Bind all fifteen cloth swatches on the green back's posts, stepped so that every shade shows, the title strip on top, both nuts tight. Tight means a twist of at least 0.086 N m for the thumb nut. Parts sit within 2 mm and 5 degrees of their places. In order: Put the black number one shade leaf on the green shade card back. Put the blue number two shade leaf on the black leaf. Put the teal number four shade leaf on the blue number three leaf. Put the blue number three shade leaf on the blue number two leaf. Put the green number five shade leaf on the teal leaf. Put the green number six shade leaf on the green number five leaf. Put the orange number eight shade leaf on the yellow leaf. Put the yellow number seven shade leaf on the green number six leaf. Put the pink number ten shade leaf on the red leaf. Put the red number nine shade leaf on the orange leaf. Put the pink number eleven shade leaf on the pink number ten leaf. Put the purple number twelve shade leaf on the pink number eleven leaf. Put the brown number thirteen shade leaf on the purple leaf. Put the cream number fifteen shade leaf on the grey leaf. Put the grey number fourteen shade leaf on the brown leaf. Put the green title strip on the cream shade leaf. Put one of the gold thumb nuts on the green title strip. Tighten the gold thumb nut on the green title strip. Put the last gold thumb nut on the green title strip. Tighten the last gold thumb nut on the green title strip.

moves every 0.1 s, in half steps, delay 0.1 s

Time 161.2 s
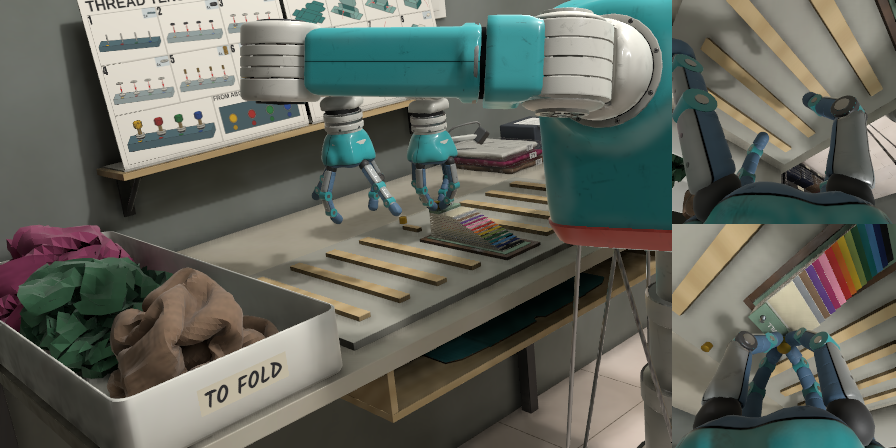C516 R529591595500600500419500442009t500489622i511500622m500511622r489500622e589535637 L494581561500600500577500564058t500535624i597500608m500464623r405500610e480515490

R501496498499614502500
R501496498502614501500
R503496500502616501500e503506500
R501496498502616501500
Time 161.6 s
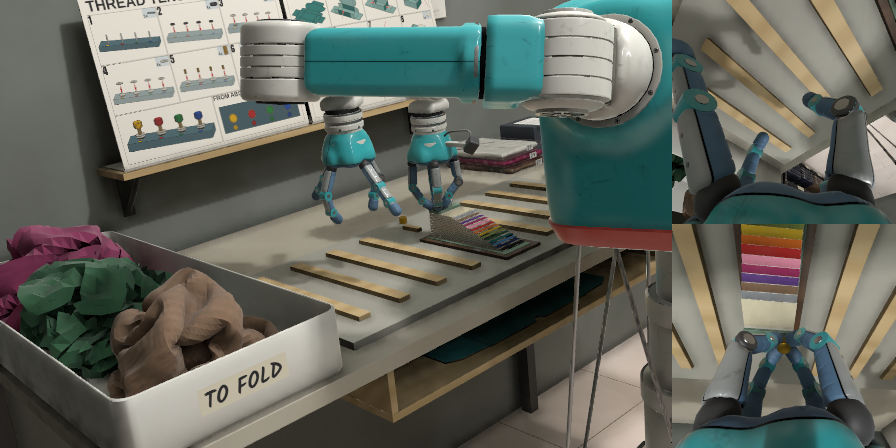C516 R529591595500600500401500512009t500489622i511500622m500511622r489500622e589538636 L494581561500600500577500564058t500535624i597500608m500464623r405500610e480515490

R500496500499614502500
R500496500499614502500
R501496498502612501500e501510498
R501496498502614501500
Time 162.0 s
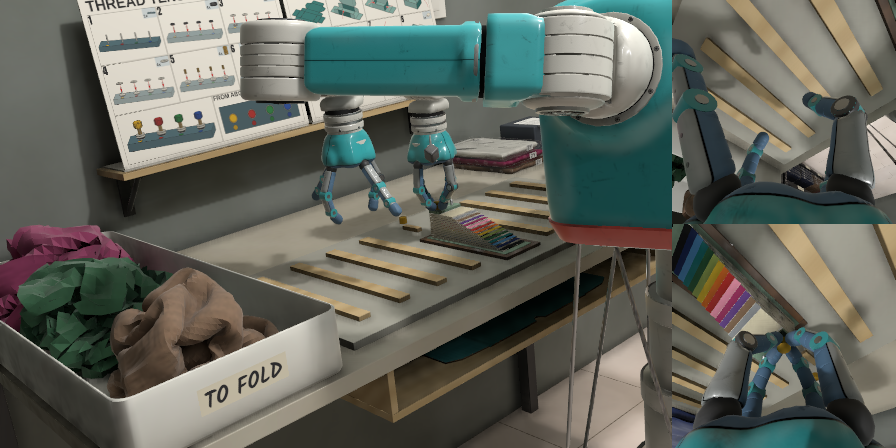C516 R529591595500600500454500589009t500489622i511500622m500511622r489500622e590541636 L494581561500600500577500564058t500535624i597500608m500464623r405500610e480515491

R501494498500614500500
R501494498500614500500
R501496498502616501500e501512498
R502496501502608501500
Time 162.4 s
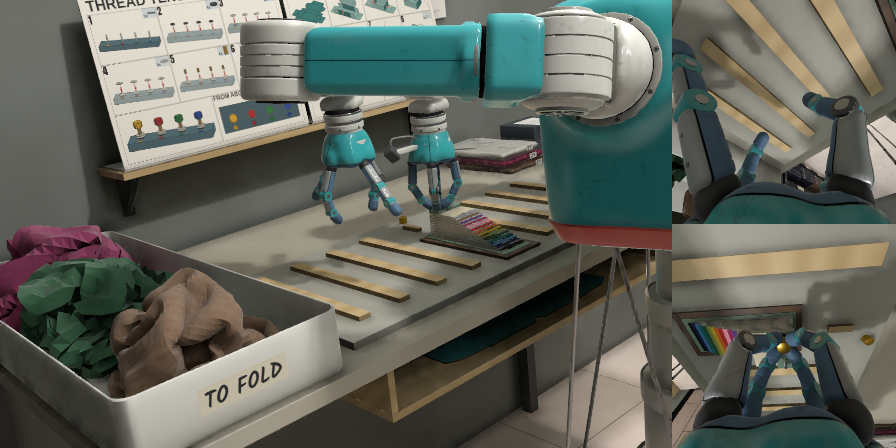C516 R529591595500600500537500593009t500489622i511500622m500511622r489500622e590544635 L494581561500600500577500564058t500535624i597500608m500464623r405500610e480515491

R502496501502566501500
R501496498500522500500
R501496498500504500500
hold
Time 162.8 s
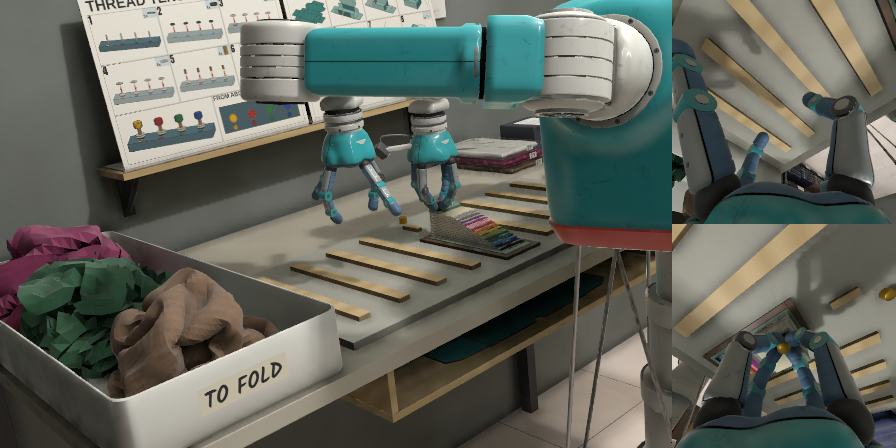C516 R529591595500600500563500578009t500489622i511500622m500511622r489500622e590545635 L494581561500600500577500564058t500535624i597500608m500464623r405500610e480515490

Rt500508496i489500495m500489494r511500495
R501494498500496500500t500503498i496500498m500496498r504500498
R501494498500488500500t500499500i501500500m500501500r499500500
R501494498500466500500t500498500i502500500m500502500r498500500
R501494498500442500500t500497500i503500500m500503500r497500500
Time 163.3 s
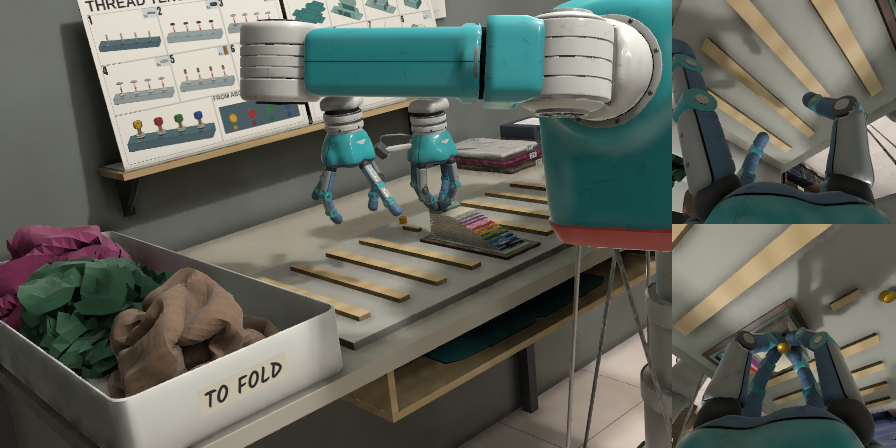C516 R529591595500600500557500582012t500487623i513500623m500513623r487500623e590545635 L494581561500600500577500564058t500535624i597500608m500464623r405500610e480515490

R501496498500418500500
R501498498500398500500
R503498500500386500500t500499500e499480504
R503496500500386500500t500498500i501500500m500501500r499500500
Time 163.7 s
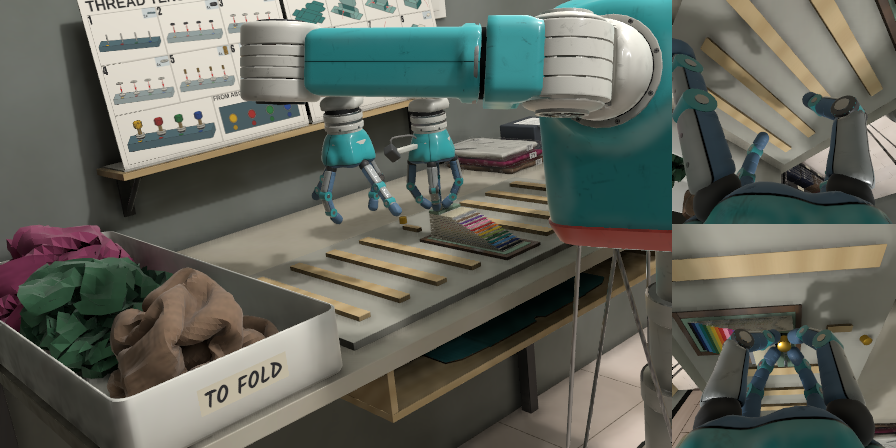C516 R529591595500600500494500600017t500485623i515500623m500515623r485500623e590542636 L494581561500600500577500564058t500535624i597500608m500464623r405500610e480515491

R501496498500386500500i501500500m500501500r498500500
R501498498500386497500
R500498500500386497500i501500501
R500498500500386500500
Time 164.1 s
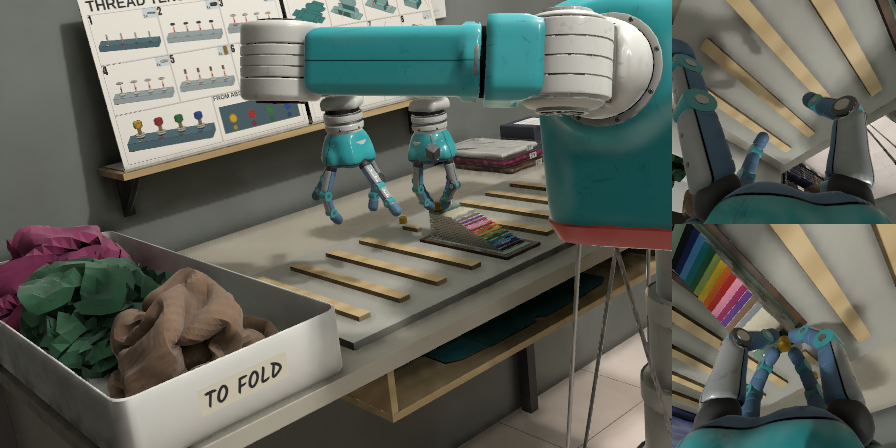C516 R529591595500600500420500560020t500483623i516500623m500516623r483500623e590539636 L494581561500600500577500564058t500535624i597500608m500464623r405500610e480515491

R501496498500386500500m500501500
R501496498498384499500e496482502
R501498498498384499500
R503498500500384500500
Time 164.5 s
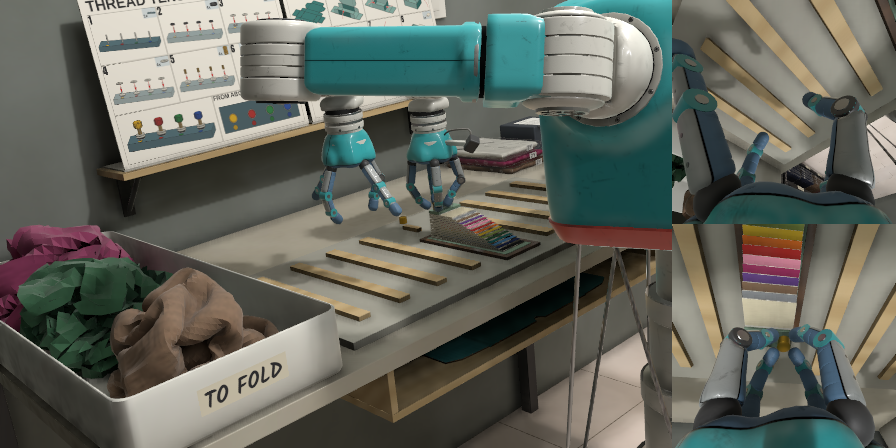C516 R529591595500600499402500478020t500483623i517500623m500517623r483500623e589536637 L494581561500600500577500564058t500535624i597500608m500464623r405500610e480515491

R501496498500386500500
R501496498500386500500
R501498498500386500500
R501498498501384498500
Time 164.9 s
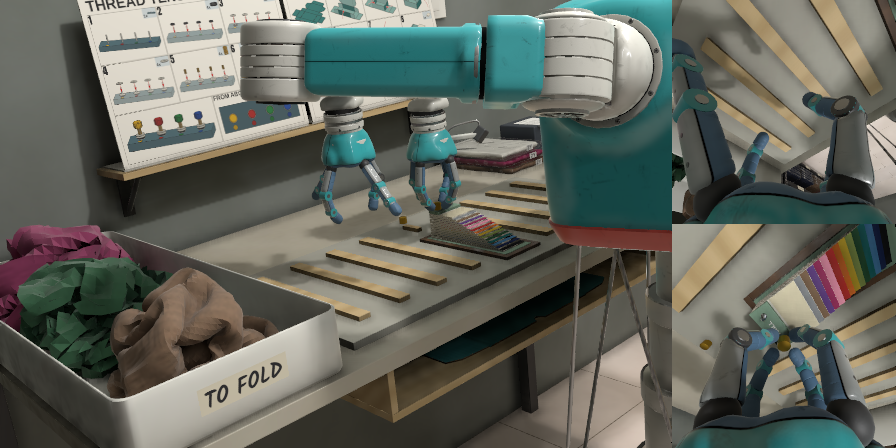C516 R529591595500600500453500412020t500483623i517500623m500517623r483500623e589534637 L494581561500600500577500564058t500535624i597500608m500464623r405500610e480515490

R501496498501386498500e498488499
R501496498500386500500
R501496498498384499500
R503498500498386499500
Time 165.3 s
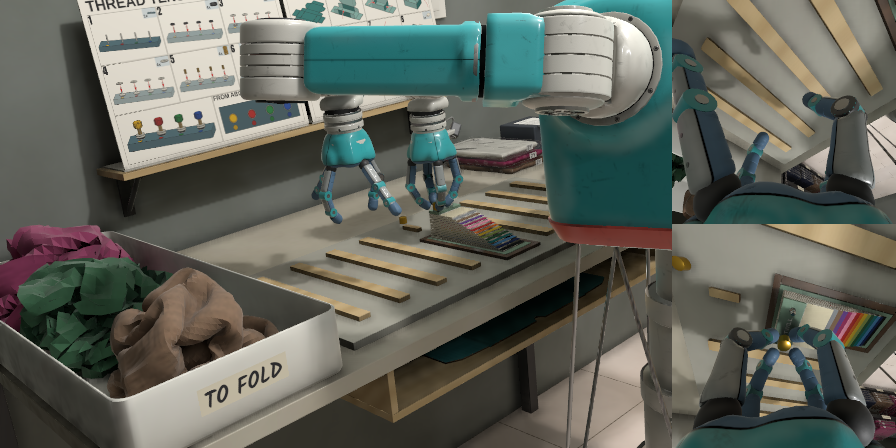C516 R529591595500600500536500407021t500483623i517500623m500517623r483500623e589532637 L494581561500600500577500564058t500535624i597500608m500464623r405500610e480515491

R500498500500384500500
R501498498500384500500e497486500
R501496498500384500500
R503496500500386500500
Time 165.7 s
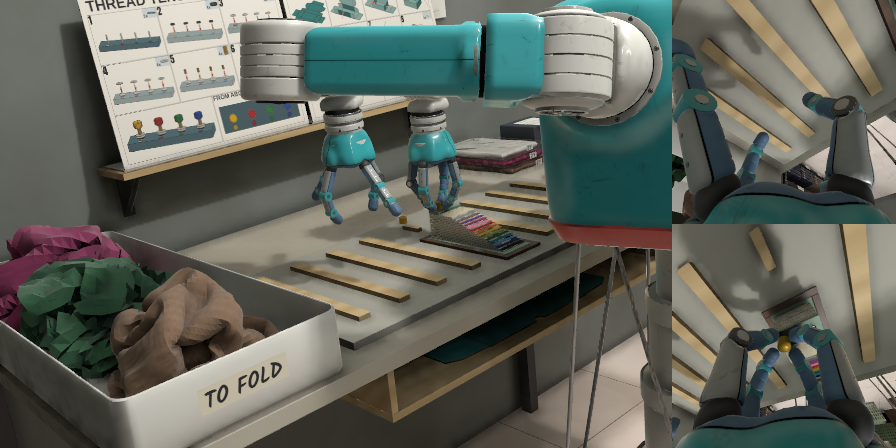C516 R529591595500600500595500467021t500483623i517500623m500517623r483500623e589530637 L494581561500600500577500564058t500535624i597500608m500464623r405500610e480515491

R503496500500386500500
R501496498500392500500
R500498500500432500500
R500498500500476500500
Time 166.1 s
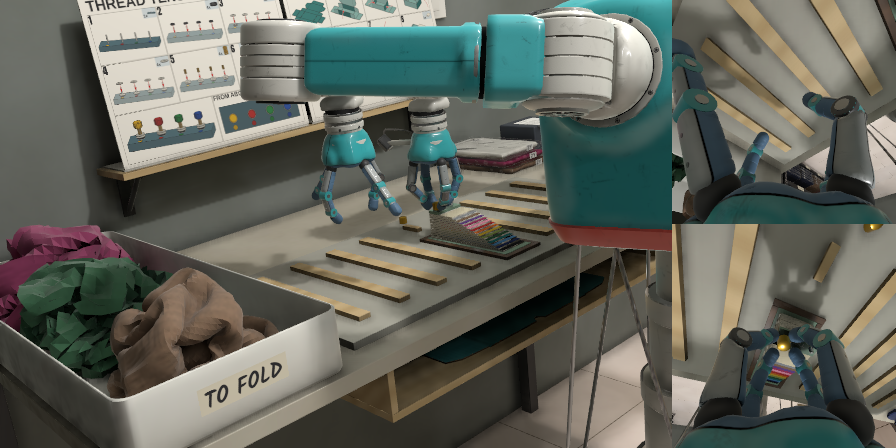C516 R529591595500600500589500545021t500483623i517500623m500517623r483500623e589530637 L494581561500600500577500564058t500535624i597500608m500464623r405500610e480515490

hold
hold
R501496498500502500500t500503501i495500500m500497501r503500501
R501496498500506500500t500504501i494500500m500496501r504500501
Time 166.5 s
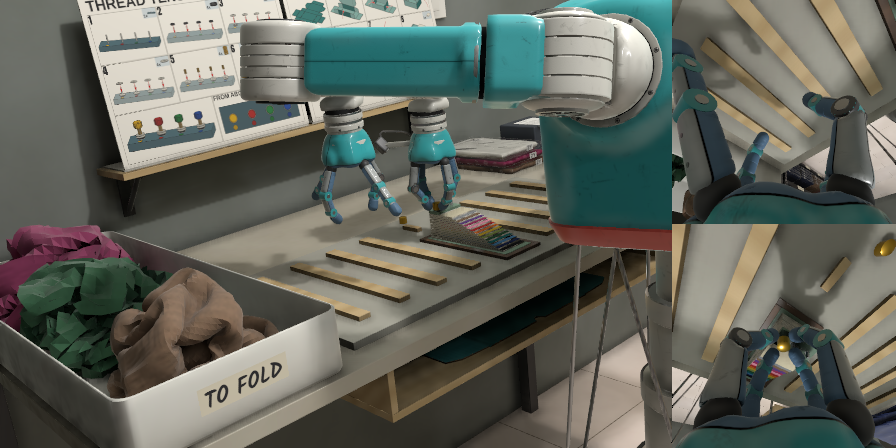C516 R529591595500600500588500548020t500484623i516500624m500517623r483500623e589530637 L494581561500600500577500564058t500535624i597500608m500464623r405500610e480515490

R501498498500510500500t500504500m500495500r504500500
R501498498500516500500t500506500i495500500m500494500r506500500
R503498497500536500500t500502499i496500498m500496498r504500498
R503496497500558500500t500505497i490500494m500492495r509500495
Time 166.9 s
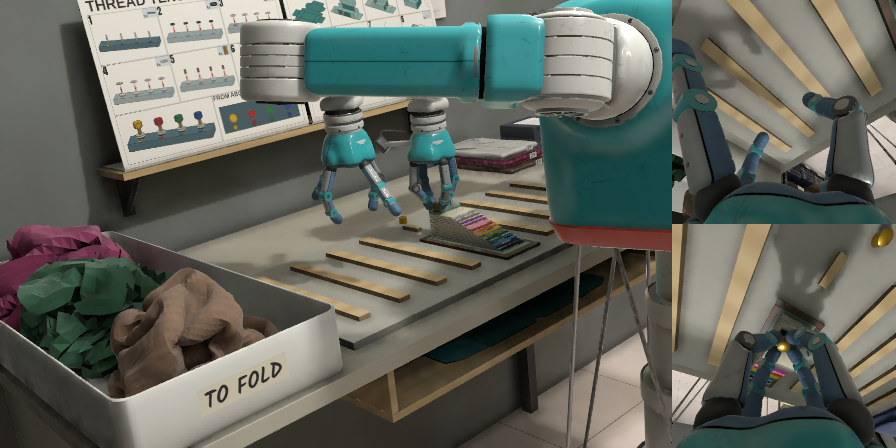C516 R529591595500600500594500534012t500488624i513500624m500513624r487500624e589530637 L494581561500600500577500564058t500535624i597500608m500464623r405500610e480515490

R503498500502584501500t500508495i486500492m500487492r512500493
R503498500502602501500m500488493r511500494e500500500
R501496498500612500500t500507496i488500493m500489494
R501496498500614500500m500490495
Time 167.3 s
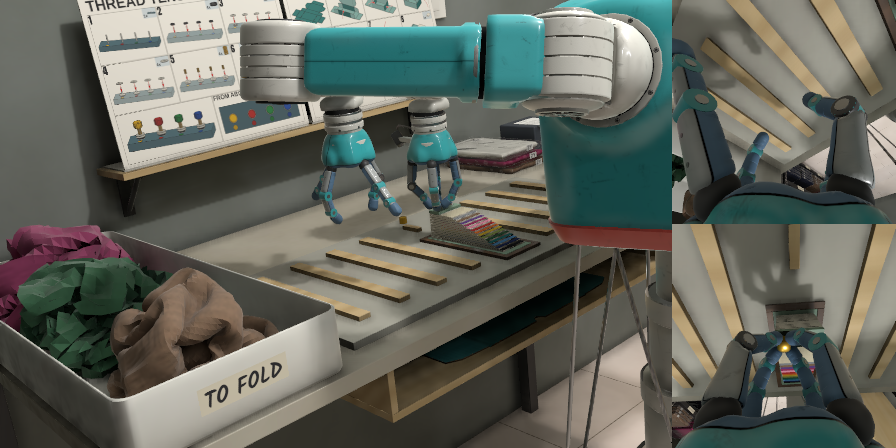C516 R529591595500600500593500463010t500488623i512500623m500512623r488500623e589531637 L494581561500600500577500564058t500535624i597500608m500464623r405500610e480515491

R501496498502614501500
R501496498502614501500
R501496498500616503500e500502500
R501496498502616501500
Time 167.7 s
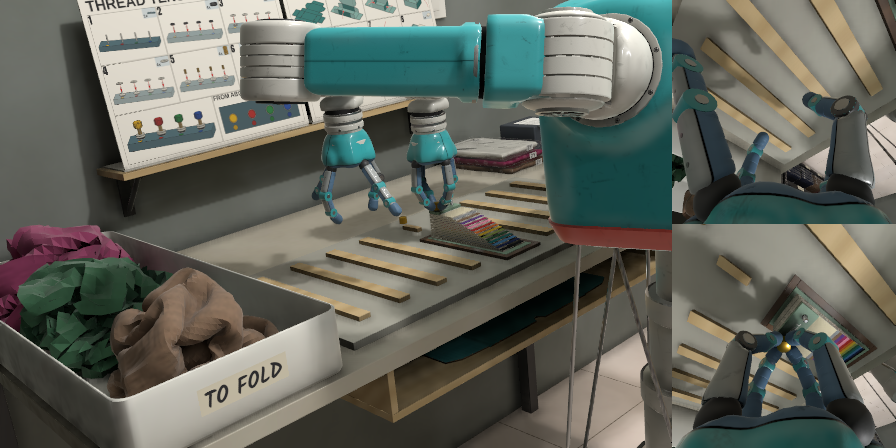C516 R529591595500600500533500406010t500488622i512500623m500512623r488500623e589533637 L494581561500600500577500564058t500535624i597500608m500464623r405500610e480515491

R501494498500614500500
R501496498500614500500
R501496498502614501500
R501496498502614501500
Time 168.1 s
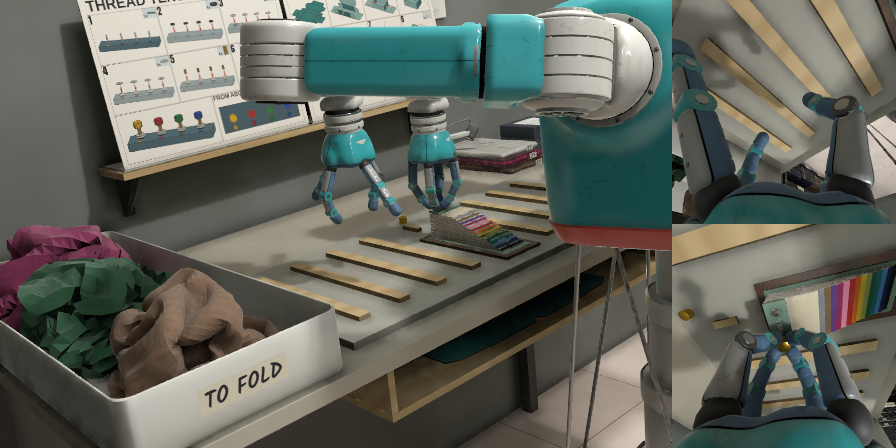C516 R529591595500600500451500413010t500488622i512500623m500512623r488500623e589534637 L494581561500600500577500564058t500535624i597500608m500464623r405500610e480515491

R501496498500616503500e502504501
R501496498500616503500
R501496498500612500500
R501496498500614500500
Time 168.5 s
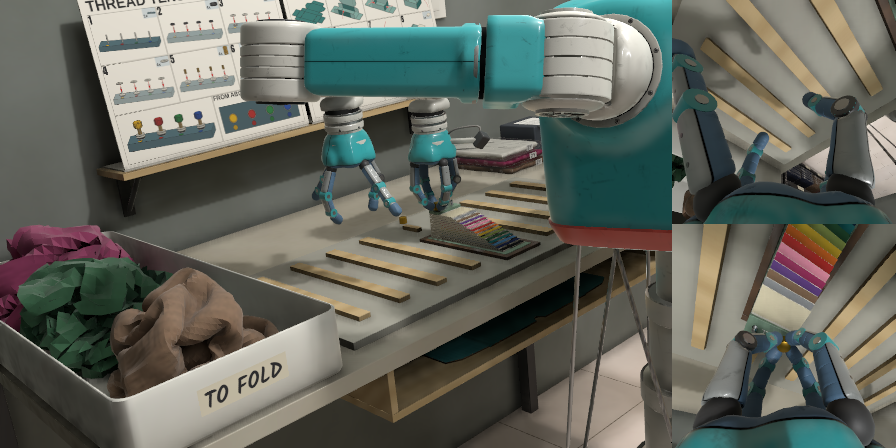C516 R529591595500600500402500480010t500488622i512500623m500512623r488500623e589536637 L494581561500600500577500564058t500535624i597500608m500464623r405500610e480515490

R501496498500616500500
R501496498502614501500
R501496498502614501500
R503496500500614503500e503508500
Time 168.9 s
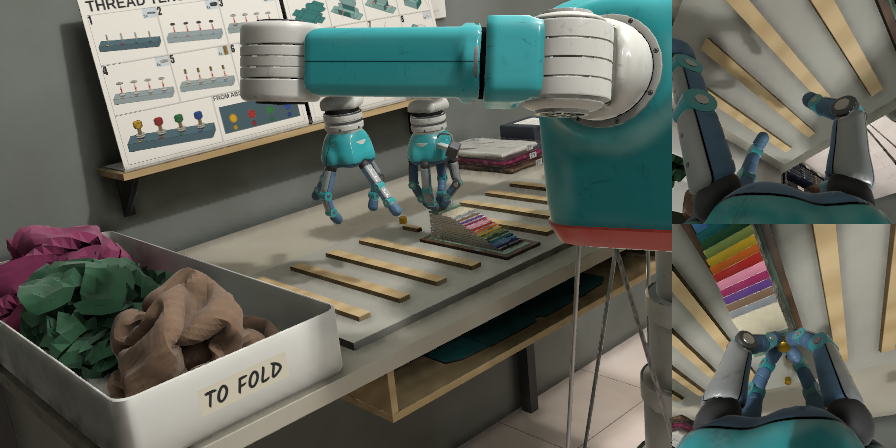C516 R529591595500600500422500562010t500488622i511500623m500512623r488500623e589539636 L494581561500600500577500564058t500535624i597500608m500464623r405500610e480515490

R503496500500614503500
R501496498500614500500
R501496498500614500500
R501496498502614501500
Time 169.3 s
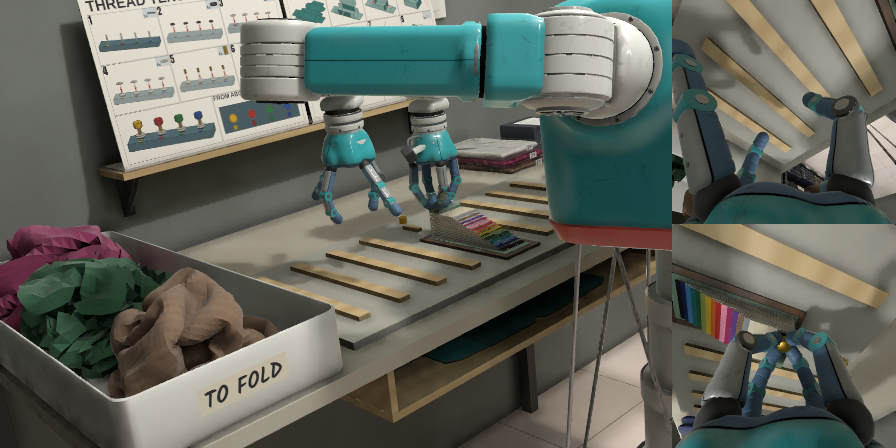C516 R529591595500600500495500600010t500488622i512500623m500512623r488500623e590542635 L494581561500600500577500564058t500535624i597500608m500464623r405500610e480515491

R501496498502614501500e500510497
R501496498500608503500
R501496498502568501500
R501496498500524500500
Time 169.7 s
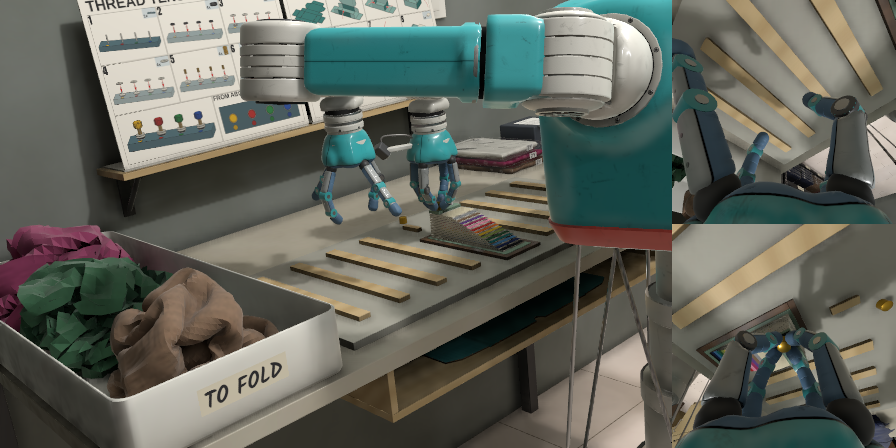C516 R529591595500600500562500579010t500488622i512500623m500512623r488500623e590545635 L494581561500600500577500564058t500535624i597500608m500464623r405500610e480515491

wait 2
Ri488500494m501490495
Rm501490495
Rm501490495
R503494500m501490495
Rm501490495
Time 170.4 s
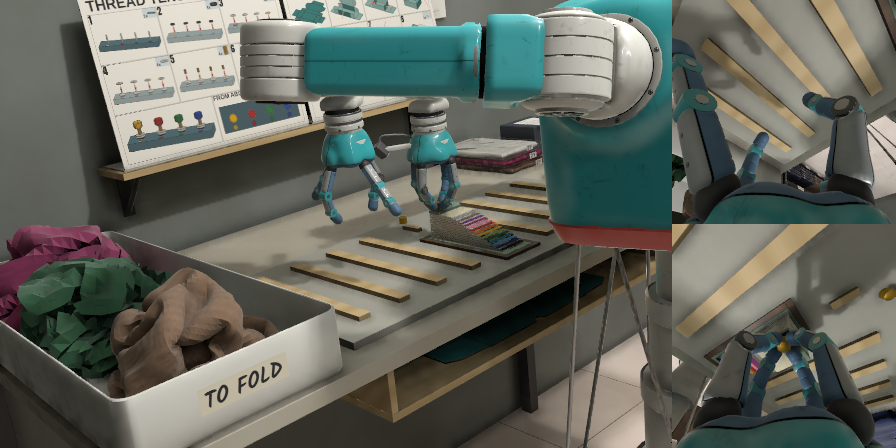C516 R529591595500600500563500578010t500488622i512500623m500512623r488500623e590545635 L494581561500600500577500564058t500535624i597500608m500464623r405500610e480515490

Rm501490495
Rm502490495
Rm502490495
R501496498500498500500t500503498i494500497m501495497r505500497
R501496498500494500500t500499500i499500500m500499500r501500500
R501496498500478500500t500499500i502500500m500501500r499500500
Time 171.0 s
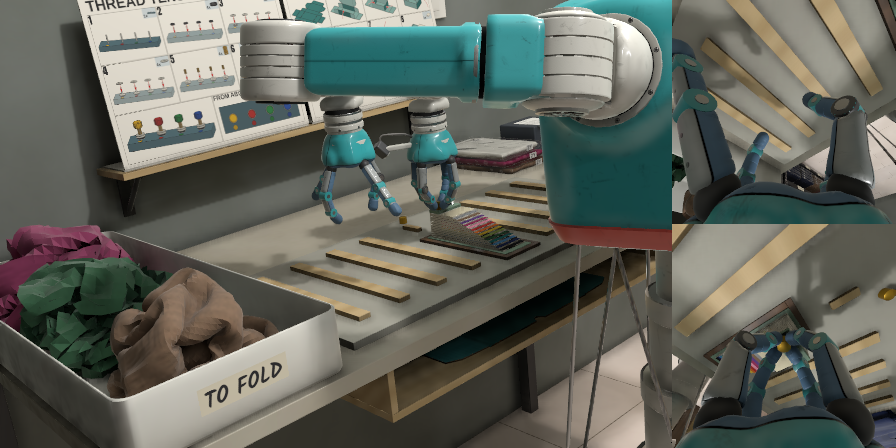C516 R529591595500600500561500579012t500488623i512500623m500513623r487500623e590545635 L494581561500600500577500564058t500535624i597500608m500464623r405500610e480515491

R501494498500456500500t500498500i503500500m500503500r497500500
R501494498500432500500t500498500
R501496498500406500500
R503498500500390500500i502500500m500502500r498500500
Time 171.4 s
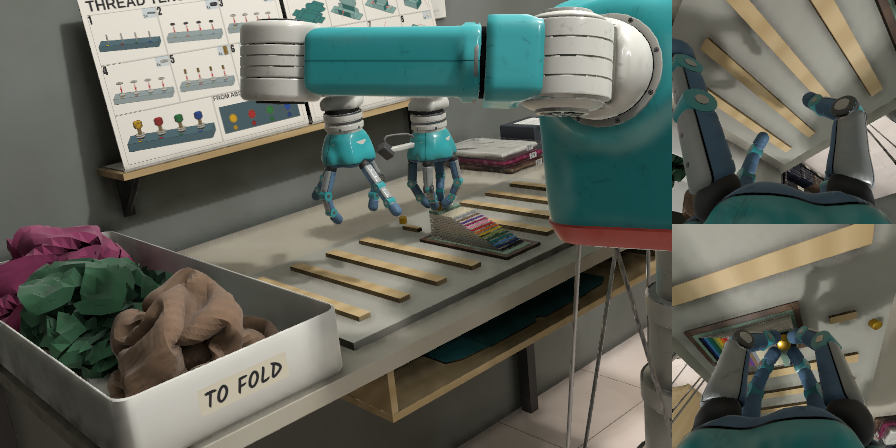C516 R529590595500600500516500599017t500485623i515500623m500515623r485500623e590543635 L494581561500600500577500564058t500535624i597500608m500464623r405500610e480515491

R503498500500386500500t500499500i502500500e499482504
R501498498498386499500t500499500
R501498498500384497500t500499500
R501498498500384500500t500499500
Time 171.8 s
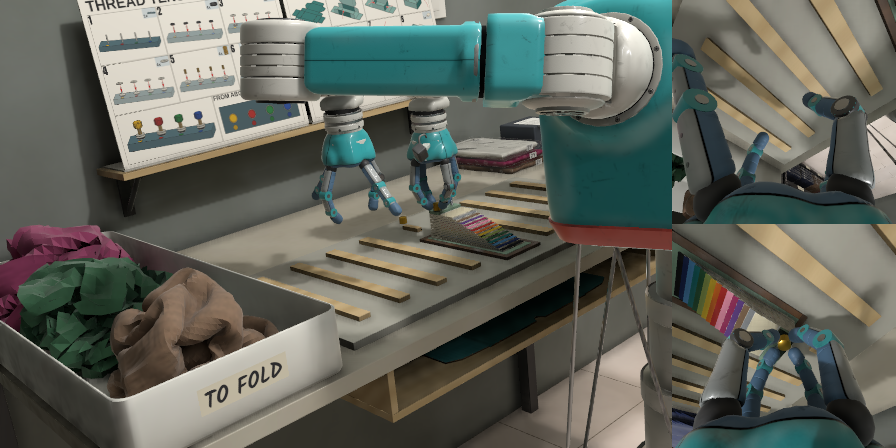C516 R529591595500600500436500576019t500484623i517500623m500516623r484500623e590539636 L494581561500600500577500564058t500535624i597500608m500464623r405500610e480515491

R501496498500384500500
R503496500500384500500
R501498498500386500500e496482502
R501498498501384498500
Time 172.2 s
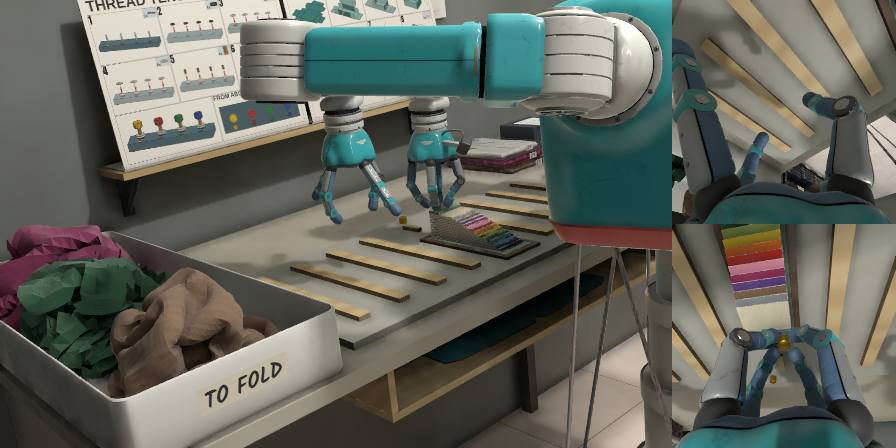C516 R529591595500600500400500500020t500483623i517500623m500516623r484500623e590537637 L494581561500600500577500564058t500535624i597500608m500464623r405500610e480515491

R500496500501386498500
R501496498498386499500
R501496498498384499500
R501498498500384500500
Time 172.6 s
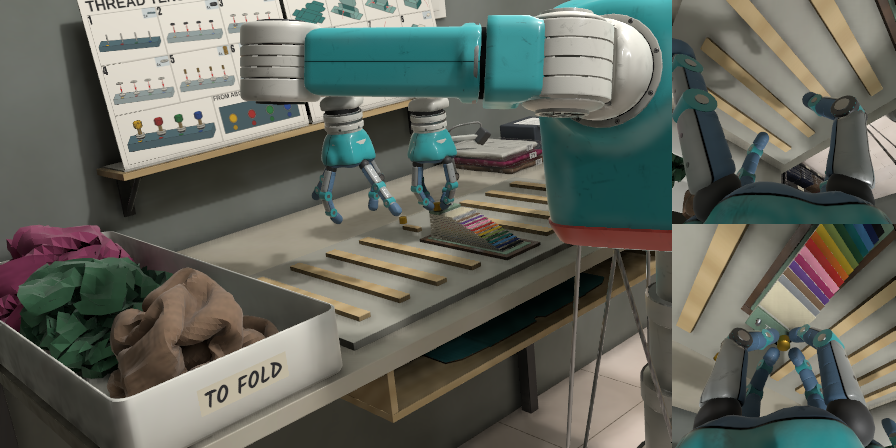C516 R529591595500600500435500424020t500483623i517500623m500516623r484500623e589535637 L494581561500600500577500564058t500535624i597500608m500464623r405500610e480515490

R501498498500386500500
R503498500501384498500
R503496500501386498500e496484499
R501496498498386499500
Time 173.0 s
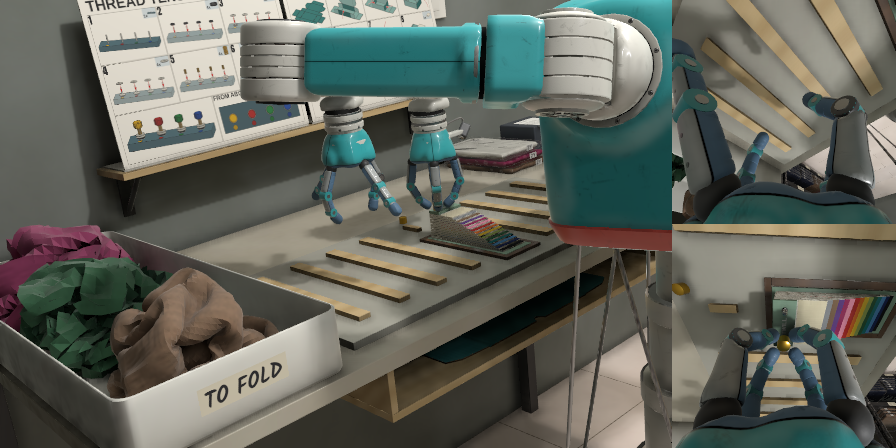C516 R530591595500600500516500401020t500483623i517500623m500516623r484500623e589532637 L494581561500600500577500564058t500535624i597500608m500464623r405500610e480515490

R500496500498386499500
R501498498500384500500
R501498498500386500500
R501496498500386500500
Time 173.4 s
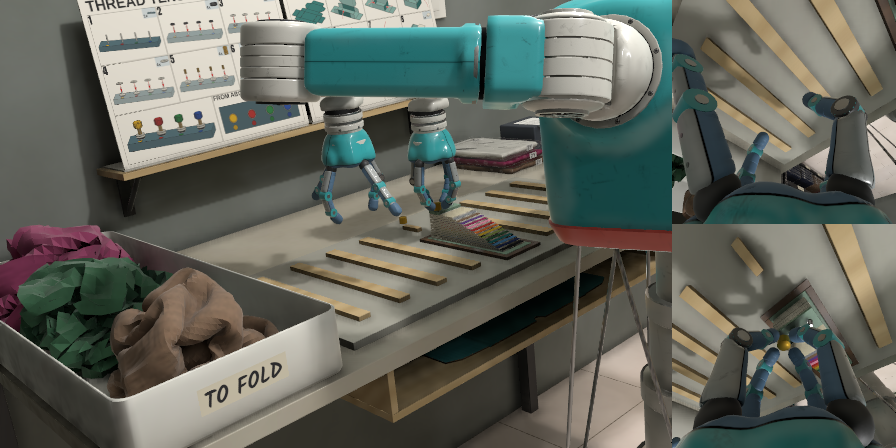C516 R529591595500600500585500447020t500483623i517500623m500516623r484500623e589531637 L494581561500600500577500564058t500535624i597500608m500464623r405500610e480515490

R503496500500384500500
R503498500500386500500e502492501
R501498498498386499500
R501496498500410500500
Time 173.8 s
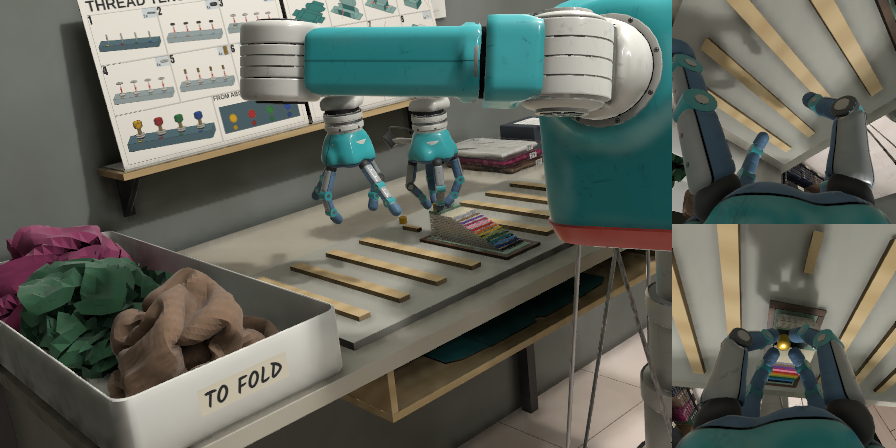C516 R529591595500600500595500531020t500483623i517500623m500516623r484500623e589530637 L494581561500600500577500564058t500535624i597500608m500464623r405500610e480515491

R501498498500456500500
hold
hold
R501496498500504500500t500503500i495500499m500496500r504500500
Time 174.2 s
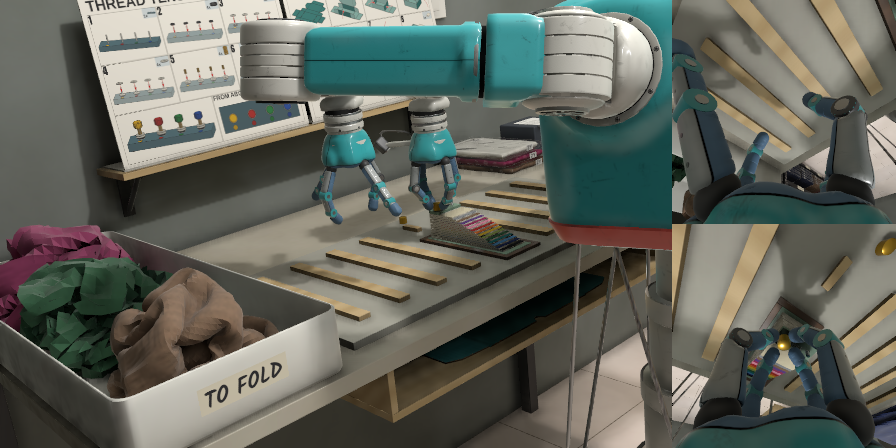C516 R529591595500600500587500549020t500483623i517500623m500516623r484500623e589530637 L494581561500600500577500564058t500535624i597500608m500464623r405500610e480515491

R500496500500506500500t500504500i494500499
R500498500500510500500i495500500m500496500r505500500
R501498498500518500500t500504500i495500500m500495500r505500500
R501498498502536501500t500501500i499500500m500497500r501500500
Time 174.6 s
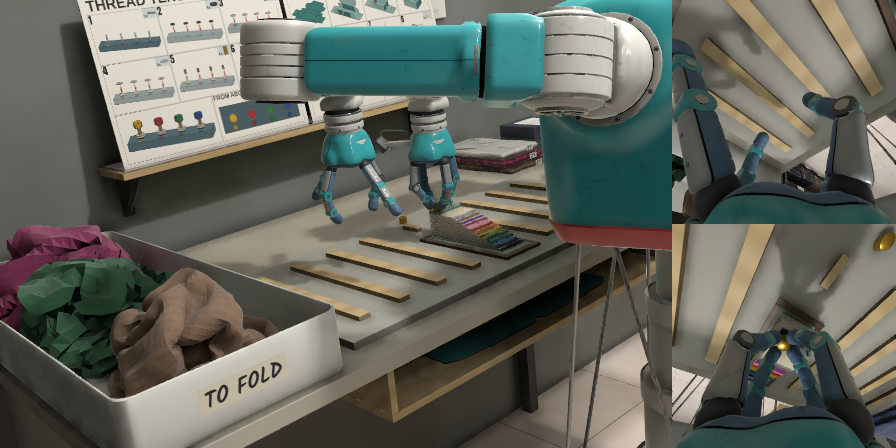C516 R529591595500600500591500541013t500487623i513500624m500513623r487500624e589530637 L494581561500600500577500564058t500535624i597500608m500464623r405500610e480515491

R501498498502556501500t500504498i493500496m500494496r506500496
R503498500500584500500t500508495i487500492m500487492r513500492e502502501
R503498500500602500500t500510494i483500490m500484490r517500490
R501496498502612501500r515500491
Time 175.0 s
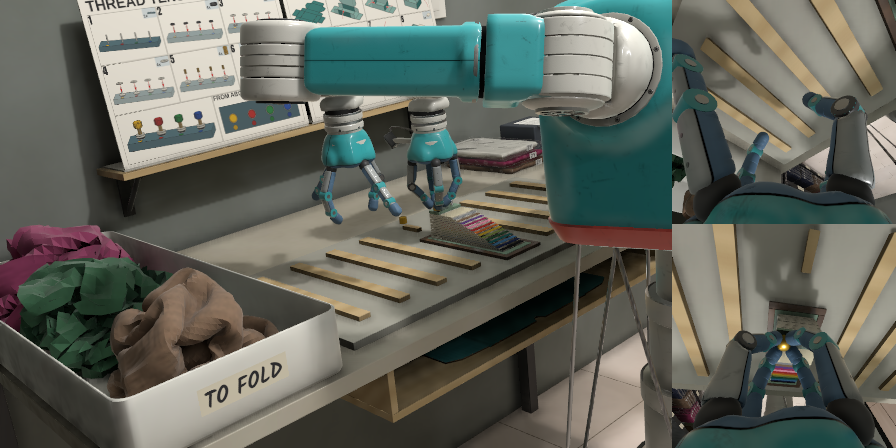C516 R529591595500600500599500484010t500488622i511500623m500512622r488500622e589531637 L494581561500600500577500564058t500535624i597500608m500464623r405500610e480515491

R501496498502614501500i485500491
R501496498499616502500t500506497i489500494m500490495r510500495e500502500
R501496498499614502500
R501496498502616501500
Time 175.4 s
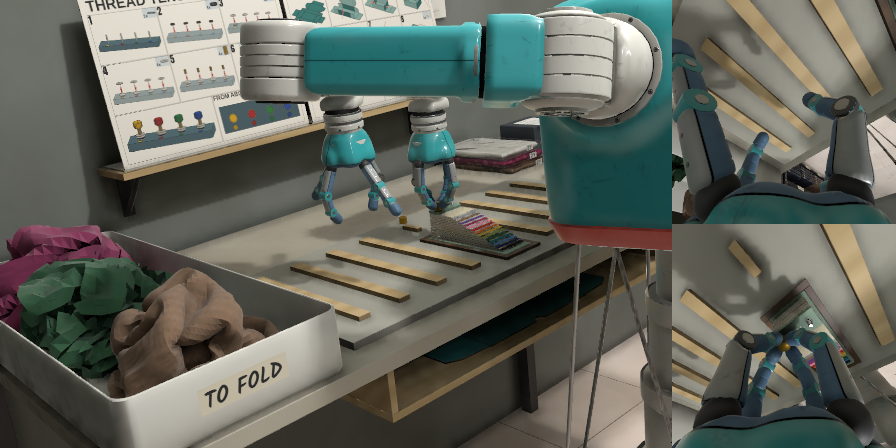C516 R529591595500600500552500415010t500488622i512500623m500512622r488500623e589532637 L494581561500600500577500564058t500535624i597500608m500464623r405500610e480515491

R501496498502614501500r511500494
R501496498500614500500
R501496498500614500500
R501496498500614500500e500504500
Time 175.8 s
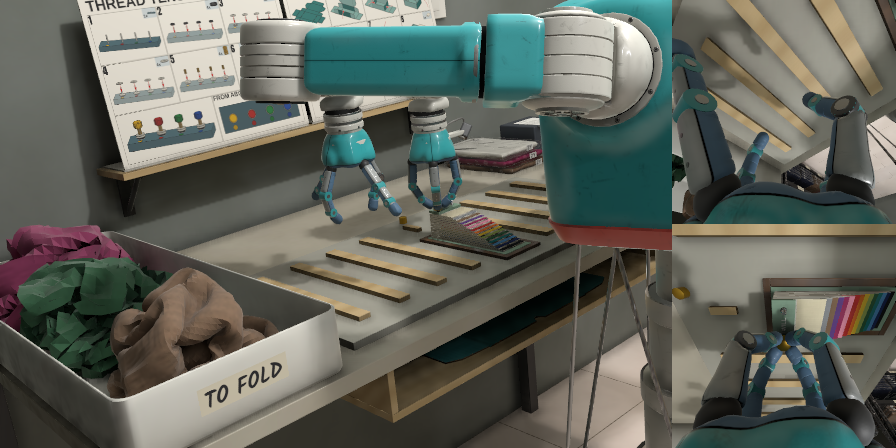C516 R529591595500600500470500405010t500488622i512500623m500512622r488500623e589534637 L494581561500600500577500564058t500535624i597500608m500464623r405500610e480515491

R501496498502614501500
R501496498502614501500
R501496498502616501500
R501496498499614502500
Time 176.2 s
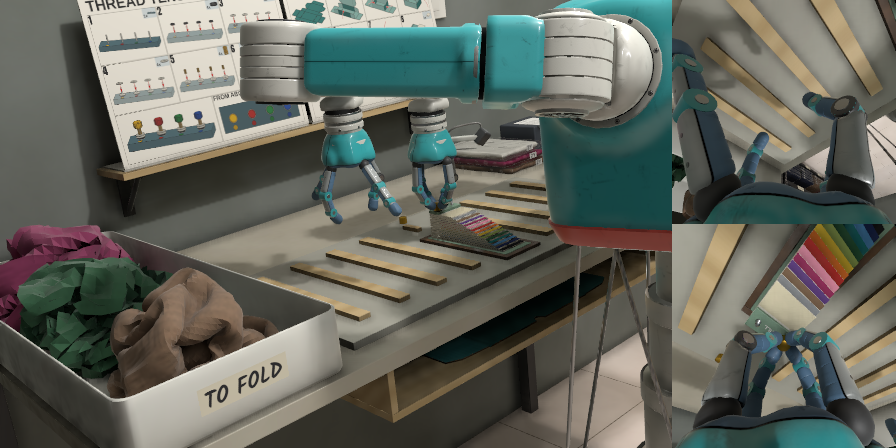C516 R529591595500600500408500460010t500488622i512500623m500512622r488500623e589536637 L494581561500600500577500564058t500535624i597500608m500464623r405500610e480515490

R501496498499614502500e504508501
R503496500502614501500
R501496498502614501500
R501498498500616500500
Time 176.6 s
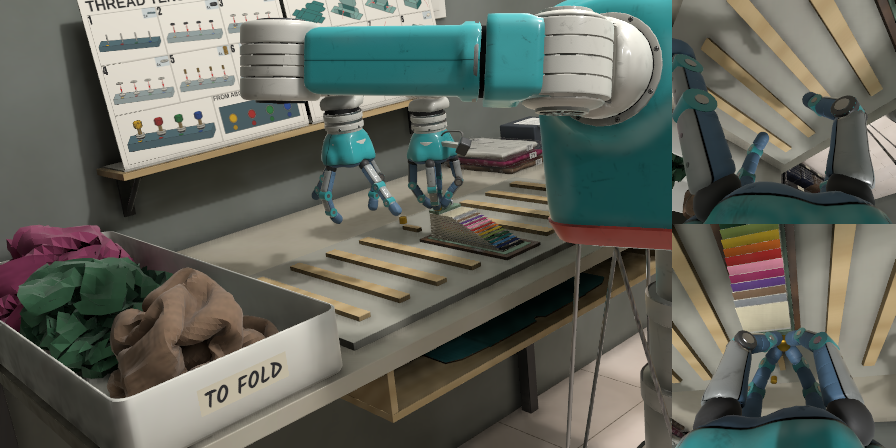C516 R529591595500600500406500533010t500488622i512500623m500512622r488500623e590537636 L494581561500600500577500564058t500535624i597500608m500464623r405500610e480515491

R501498498500616500500
R501496498502616501500e501510498
R501496498502614501500
R503496500502614501500
